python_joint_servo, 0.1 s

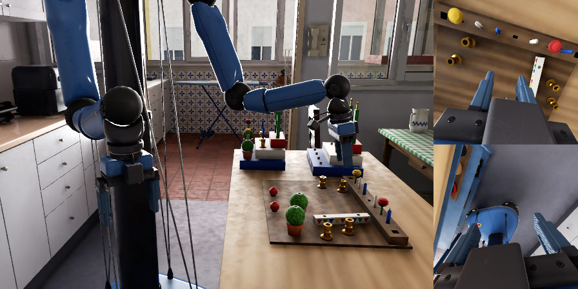R joints 0 8 101 0 -109 0, 480 -216 166, 0 0 -100, 0 -100 0, 94. L joints 26 17 88 -6 -95 29, 513 454 164, 11 17 -98, 83 -55 0, 40. Torso joints 830. Base. Camera 1123 -431 495, -80 54 -27, 56 83 0
right.servo_j([0.000, 0.142, 1.764, -0.001, -1.905, 0.000])
right.gripper.move(0.094)
left.servo_j([0.456, 0.291, 1.543, -0.104, -1.662, 0.512])
left.gripper.move(0.040)
torso.move(0.830)
base.move(0.000, 0.000, 0.000)

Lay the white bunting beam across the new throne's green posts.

left.servo_j([0.358, 0.308, 1.428, -0.124, -1.580, 0.643])
